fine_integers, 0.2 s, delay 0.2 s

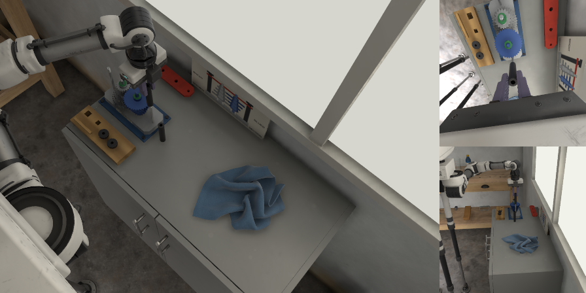R 639 194 213, 1 0 -100, 100 2 1, 17. Base. Camera 292 -294 1081, 37 25 -90, 67 -73 7
63891,19358,21253,22004,22382,81,1709,0,0,0

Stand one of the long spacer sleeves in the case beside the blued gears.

63898,19359,17762,22003,22372,79,0,0,4,0
